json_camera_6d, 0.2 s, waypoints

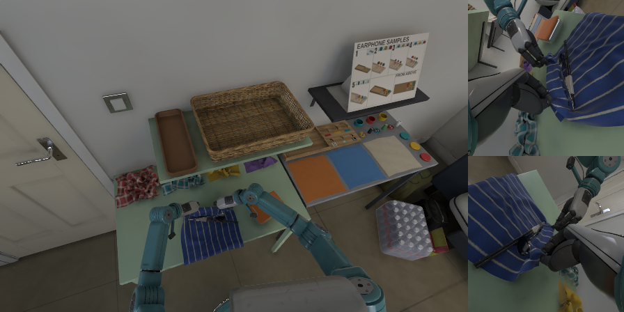R -54 238 1107, -18 32 93, -98 6 -21, 0, tips 15 47 121, 21 57 125, 4 52 122. L -199 254 1081, -13 31 94, -88 39 -25, 0, tips 13 -49 120, 19 -56 124, 5 -53 124. Base. Camera 1095, 6 -58 -81
{"right": {"position": [-0.054, 0.238, 1.107], "rotation": [0.126, 0.944, -0.305, -0.976, 0.062, -0.210], "gripper": 0.000, "thumb": [0.015, 0.047, 0.121], "index": [0.021, 0.057, 0.125], "middle": [0.004, 0.052, 0.122]}, "left": {"position": [-0.199, 0.254, 1.081], "rotation": [0.450, 0.866, -0.220, -0.883, 0.395, -0.252], "gripper": 0.000, "thumb": [0.013, -0.049, 0.120], "index": [0.019, -0.056, 0.124], "middle": [0.005, -0.053, 0.124]}, "base": [0.000, 0.000, 0.000]}

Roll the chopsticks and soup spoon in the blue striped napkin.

{"right": {"position": [-0.052, 0.239, 1.099], "rotation": [0.114, 0.963, -0.245, -0.973, 0.058, -0.224], "gripper": 0.000, "thumb": [0.018, 0.064, 0.112], "index": [0.020, 0.041, 0.118], "middle": [0.005, 0.050, 0.121]}, "left": {"position": [-0.196, 0.256, 1.072], "rotation": [0.441, 0.883, -0.161, -0.886, 0.399, -0.238], "gripper": 0.000, "thumb": [0.018, -0.065, 0.112], "index": [0.020, -0.040, 0.117], "middle": [0.005, -0.048, 0.121]}, "base": [0.000, 0.000, 0.000]}
